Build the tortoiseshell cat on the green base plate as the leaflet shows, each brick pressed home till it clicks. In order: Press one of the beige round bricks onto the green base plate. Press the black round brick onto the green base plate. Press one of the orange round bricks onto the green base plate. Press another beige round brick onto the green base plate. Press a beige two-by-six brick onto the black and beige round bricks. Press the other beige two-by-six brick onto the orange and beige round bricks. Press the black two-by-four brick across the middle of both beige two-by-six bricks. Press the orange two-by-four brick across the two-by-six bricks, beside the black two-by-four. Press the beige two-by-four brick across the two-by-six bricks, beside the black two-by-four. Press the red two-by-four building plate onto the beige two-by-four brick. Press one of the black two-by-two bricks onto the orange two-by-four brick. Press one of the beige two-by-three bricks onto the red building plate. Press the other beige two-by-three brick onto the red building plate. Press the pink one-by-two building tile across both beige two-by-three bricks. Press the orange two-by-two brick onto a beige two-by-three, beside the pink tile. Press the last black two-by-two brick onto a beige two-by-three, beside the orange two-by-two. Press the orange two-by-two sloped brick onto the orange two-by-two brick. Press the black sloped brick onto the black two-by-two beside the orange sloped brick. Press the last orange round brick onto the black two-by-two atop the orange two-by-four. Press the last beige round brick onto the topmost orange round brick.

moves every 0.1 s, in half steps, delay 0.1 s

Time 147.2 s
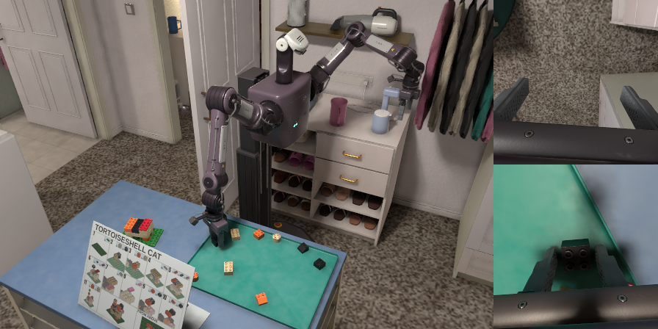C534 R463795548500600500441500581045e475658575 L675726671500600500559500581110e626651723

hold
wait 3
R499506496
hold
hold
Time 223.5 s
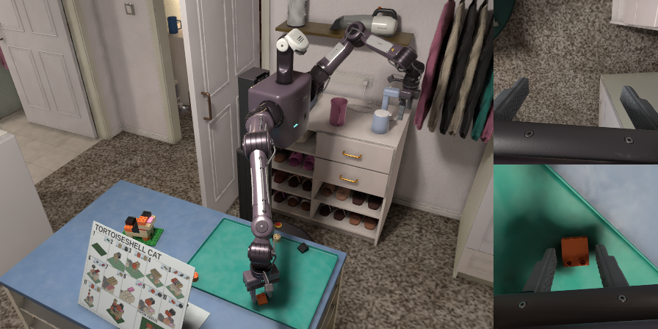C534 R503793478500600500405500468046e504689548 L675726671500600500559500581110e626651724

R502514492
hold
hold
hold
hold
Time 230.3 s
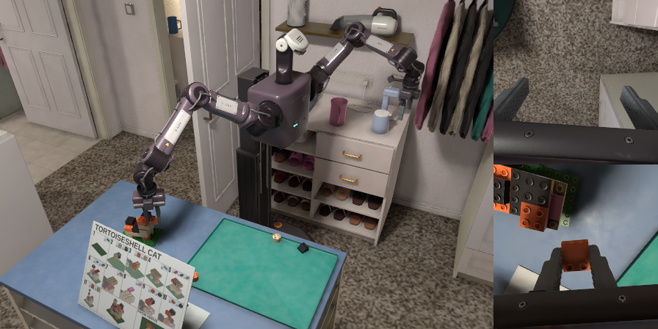C534 R402763550500600501600500503030e448667602 L675726671500600499559501581110e626652723

R453498526500534500500
R455502527502532501500
R465508521502524501500
R478514512499514502500
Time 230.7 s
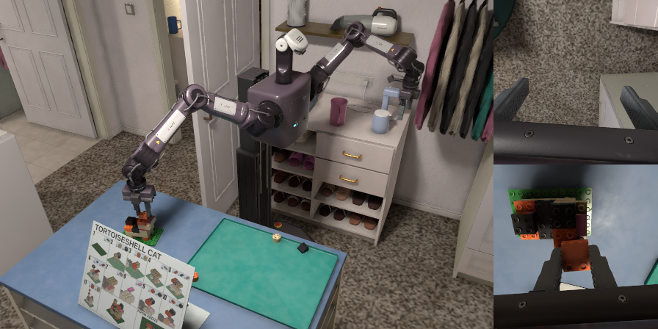C534 R393763557500600501598500480030e446670603 L675726671500600499559501581110e626652723

R488514505
hold
R499504496
hold
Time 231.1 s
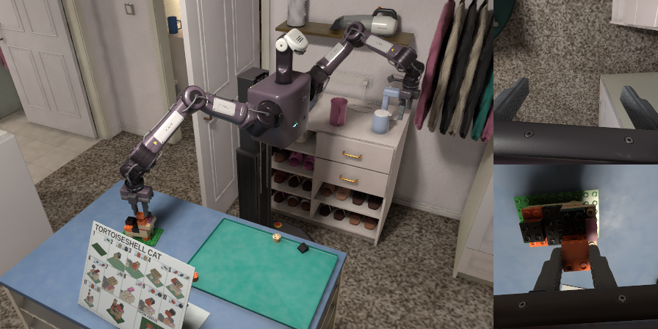C534 R391764558500600501597501477030e445671604 L675726671500600499559501581110e626652723

hold
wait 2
R497502495
R495502495
R497502497
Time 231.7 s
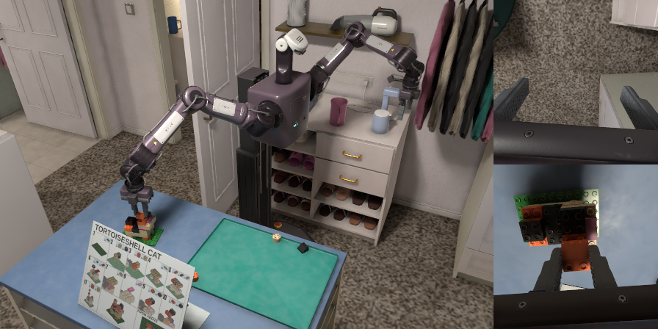C534 R391764557500600501597501477030e445671604 L675726671500600500559501581110e626652723

hold
hold
R501510498
R501516498499502498500
R499518498
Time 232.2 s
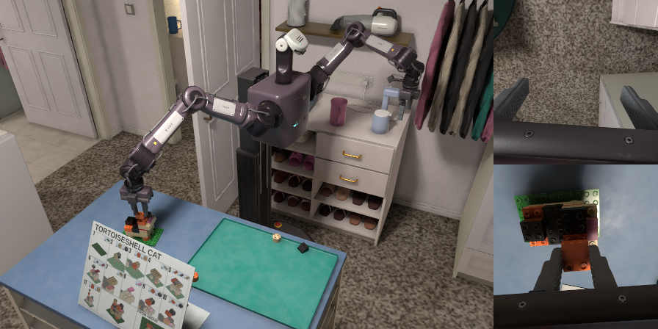C534 R391765558500600500597500477030e445672604 L675726671500600499559501581110e626652723

R497516497500500500500
R499512498
R501508498
R501506496
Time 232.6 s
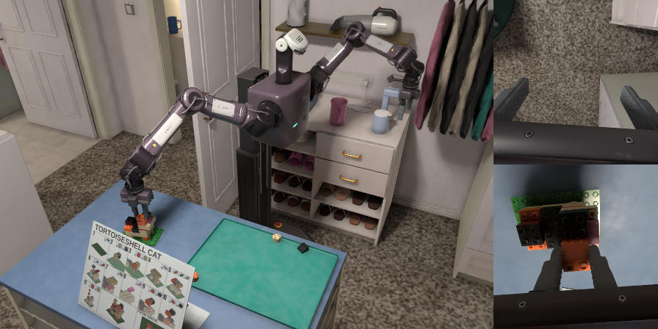C534 R391768558500600500597500477030e444673604 L675726671500600499559501581110e626652723

hold
R499506496
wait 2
R499510496
R499516496
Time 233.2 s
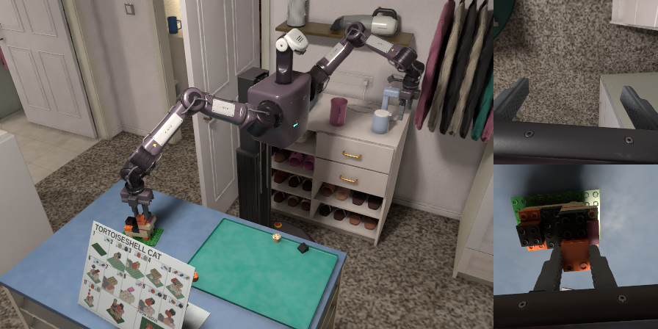C534 R391768558500600500597500477030e444673604 L675726671500600499559501581110e626652723

R501520496
R501522496
R501520496
R501522496
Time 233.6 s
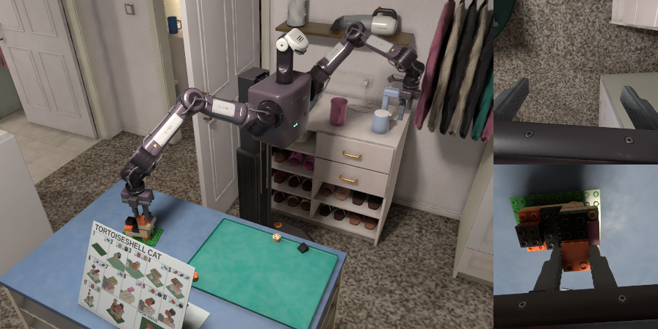C534 R391769558500600500597500477030e444673604 L675726671500600499559501581110e626652723

hold
hold
R501514496
R501506496
hold
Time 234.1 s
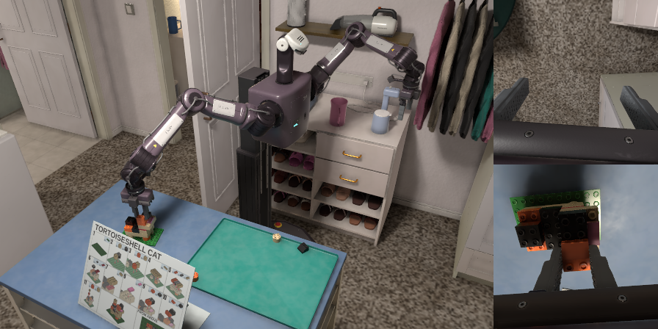C534 R391769558500600500597500477030e444674604 L675726671500600499559501581110e626652723

hold
hold
hold
R501504496
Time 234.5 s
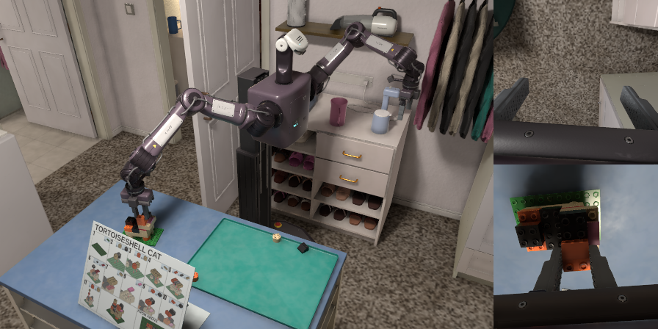C534 R391769558500600500597500477030e444673604 L675726671500600499559501581110e626652723

hold
hold
hold
R499504496500500500516
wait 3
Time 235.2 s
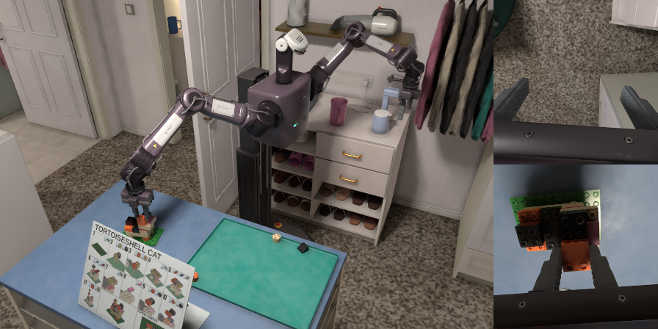C534 R391769558500600500597500477046e444673604 L675726671500600499559501581110e626652723

R499502498
R499490498
R499478498
R499474498
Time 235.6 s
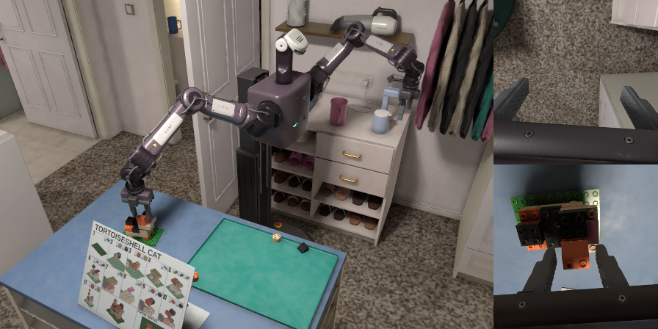C534 R391767558500600500597500477046e444673605 L675726671500600500559500581110e626652723

R499478496
R497488495
hold
hold
